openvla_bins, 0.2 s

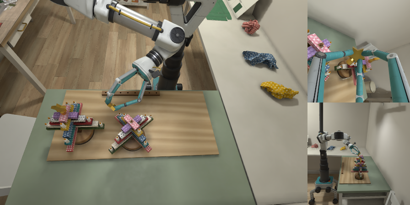R -149 2 528, -69 72 -8, -70 -69 -15, 20, tips 0 -22 199, 13 7 197, -9 8 197. Base. Camera 740, 9 -51 -85

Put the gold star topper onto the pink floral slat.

150 136 124 100 117 134 7 128 128 128 128 128 128 128 128 128 128 128 128
